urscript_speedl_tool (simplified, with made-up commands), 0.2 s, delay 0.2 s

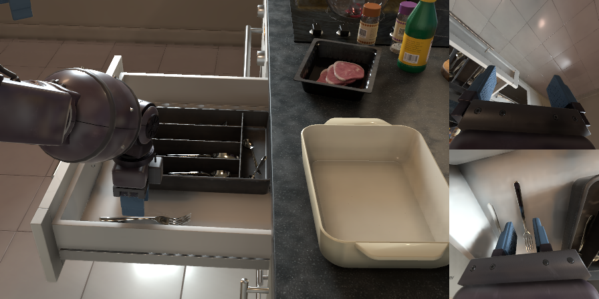R -152 631 700, -5 100 0, 5 0 100, 32. L -428 402 1046, 0 100 0, -56 0 83, 94. Camera 678, 1 59 81, 100 -1 0

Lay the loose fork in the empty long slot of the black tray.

right: speedl(in_tool([-0.027, -0.004, 0.025, 0.00, 0.00, 0.05]), a=5)
right: rq_move(198)
left: speedl(in_tool([0.000, 0.000, 0.000, 0.00, 0.00, 0.00]), a=5)
left: rq_move(0)
